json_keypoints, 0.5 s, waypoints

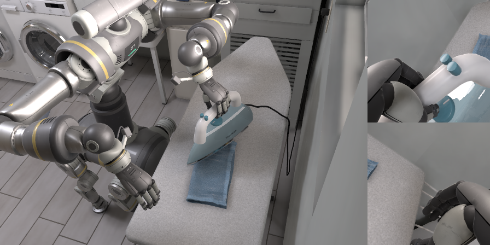R 576 -455 1031, 0 0 -100, 99 -11 0, 36, tips 13 15 105, 18 63 106, 3 64 105, -11 64 102, -23 66 92. L 615 -118 1038, 0 0 -100, -97 25 0, 2, tips 12 -33 102, 17 -50 104, 3 -47 103, -11 -48 102, -23 -58 92. Camera 955 -814 1784, -39 59 -71, 88 47 -9
{"right": {"points": [576.0, -455.2, 1150.6, 548.2, -452.0, 1030.6, 603.8, -458.2, 1030.6], "thumb": [12.7, 14.9, 104.7], "index": [18.0, 63.1, 105.6], "middle": [3.4, 63.9, 105.3], "ring": [-10.5, 64.4, 102.4], "little": [-23.4, 65.9, 91.5]}, "left": {"points": [615.2, -117.9, 1157.9, 603.9, -115.2, 1037.9, 625.6, -120.8, 1037.8], "thumb": [11.8, -33.2, 101.8], "index": [16.7, -49.9, 103.8], "middle": [3.1, -46.5, 102.8], "ring": [-10.8, -47.8, 101.8], "little": [-22.6, -57.7, 91.6]}}

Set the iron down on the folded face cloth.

{"right": {"points": [574.8, -455.0, 1151.8, 547.3, -451.9, 1031.7, 602.9, -457.9, 1031.9], "thumb": [13.0, 15.0, 104.7], "middle": [3.5, 63.5, 105.4], "ring": [-10.4, 64.0, 102.3], "little": [-23.5, 65.6, 91.5]}, "left": {"points": [627.3, -175.4, 1163.5, 617.5, -177.2, 1043.5, 637.3, -174.8, 1043.5], "thumb": [15.4, -60.3, 86.8], "index": [16.1, -30.7, 95.7], "middle": [3.4, -45.0, 102.4], "ring": [-10.2, -43.0, 99.9], "little": [-22.6, -54.7, 91.6]}}
